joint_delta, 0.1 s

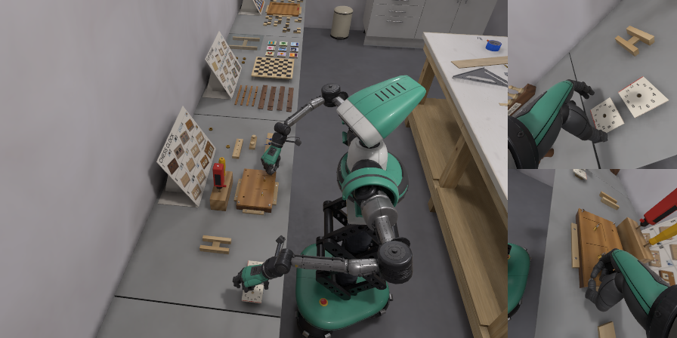R joints 85 72 -94 122 90 -47 -13, 407 -160 905, -7 -1 -100, 49 87 -4, 0, tips 17 36 106, 19 55 108, 7 43 69, -10 41 61, -21 40 55. L joints 60 106 -69 113 84 -38 14, 424 476 944, 0 0 -100, -100 0 0, 84, tips 15 3 125, 24 -96 125, 6 -96 125, -10 -40 66, -21 -39 60. Torso joints 268. Base. Camera 334 1166 2155, 9 -73 -68, -99 -13 1

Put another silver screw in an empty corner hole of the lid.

R507504509493519487486502t501497501i500503500m500500500r500500501l500500500 L500500500500500500500499t500500500i500500500m500500500r500499499l500500500 B500500500
